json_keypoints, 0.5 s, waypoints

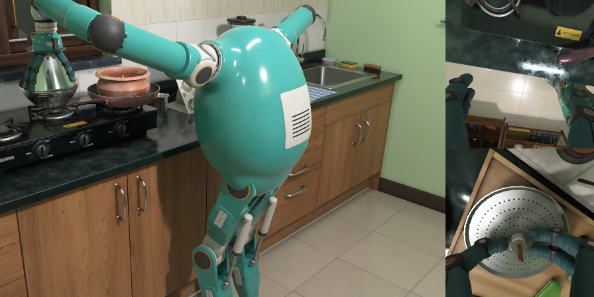R 319 -546 30, 3 -7 -100, 44 -89 7, 27, tips 0 -23 130, 12 21 131, -12 22 131. L 353 509 298, 0 0 -100, 0 -100 0, 126, tips 0 75 145, 12 -74 147, -12 -74 147. Base. Camera -912 1399 661, 54 -76 -36, -81 -59 3
{"right": {"points": [315.6, -537.9, 149.8, 308.3, -524.6, 28.4, 329.4, -567.0, 31.8], "thumb": [0.0, -23.1, 129.6], "index": [11.5, 21.4, 131.0], "middle": [-11.5, 21.7, 130.8]}, "left": {"points": [352.4, 508.6, 418.2, 352.8, 435.5, 298.3, 353.0, 581.6, 298.1], "thumb": [0.0, 75.1, 145.5], "index": [11.5, -74.1, 146.5], "middle": [-11.5, -74.1, 146.5]}, "base": [0.0, 0.0, 0.000]}

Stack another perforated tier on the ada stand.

{"right": {"points": [315.1, -538.1, 150.0, 310.7, -530.2, 29.0, 326.3, -561.7, 31.6], "thumb": [0.0, -17.1, 129.7], "index": [11.5, 12.4, 131.0], "middle": [-11.5, 14.2, 130.9]}, "left": {"points": [352.3, 508.8, 418.2, 352.6, 435.6, 298.3, 352.8, 581.7, 298.1]}}
